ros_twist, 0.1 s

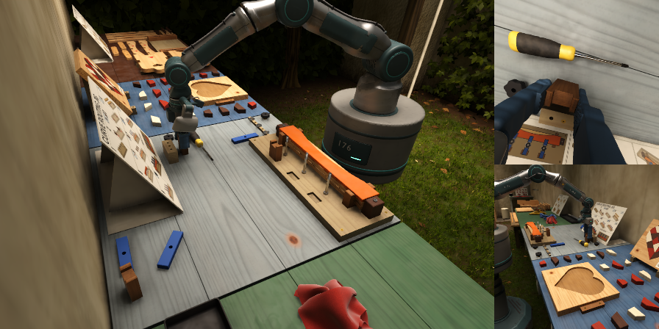R 617 -399 45, 1 0 -100, 38 92 0, 43. Base. Camera 1156 344 597, -62 -53 -58, -66 75 3

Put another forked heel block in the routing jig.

twist: {linear: {x: -0.002, y: 0.014, z: 0.088}, angular: {x: 0.01, y: 0.02, z: 0.00}}
gripper: {position: 0.033}
cmd_vel: {linear: {x: 0.000, y: 0.000}, angular: {z: 0.00}}
